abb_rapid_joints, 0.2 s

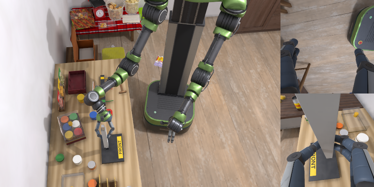R joints 31 36 66 63 -93 34, 758 -423 193, 81 15 -57, 21 -98 3, 19, tips 0 -19 144, 12 18 146, -12 18 146. L joints -23 42 35 16 -114 25, 567 -19 -14, 0 0 -100, -100 0 0, 126, tips 0 75 145, 12 -74 147, -12 -74 147. Torso joints 595. Base. Camera 1348 -169 1561, -56 -5 -83, -13 99 3
T_ROB_R: MoveAbsJ [30.8,35.7,65.7,63.0,-93.0,33.8], vmax, fine, tool0;
T_ROB_R: g_MoveTo 19.5;
T_ROB_R: Set_thumb [0.0,-18.5,144.4];
T_ROB_R: Set_index [11.5,18.0,145.8];
T_ROB_R: Set_middle [-11.5,18.0,145.8];
T_ROB_L: MoveAbsJ [-23.3,41.9,35.5,16.1,-114.0,25.0], vmax, fine, tool0;
T_ROB_L: g_MoveTo 126.1;
T_ROB_L: Set_thumb [0.0,75.2,145.4];
T_ROB_L: Set_index [11.5,-74.1,146.5];
T_ROB_L: Set_middle [-11.5,-74.1,146.5];
Set_torso [595.2];
Set_base [0.0,0.0,0.0];

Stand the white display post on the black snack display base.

T_ROB_R: MoveAbsJ [30.7,35.4,63.0,63.3,-91.6,31.4], vmax, fine, tool0;
T_ROB_R: g_MoveTo 4.7;
T_ROB_R: Set_thumb [0.0,8.4,131.4];
T_ROB_R: Set_index [11.5,-6.4,134.7];
T_ROB_R: Set_middle [-11.5,-6.4,134.7];
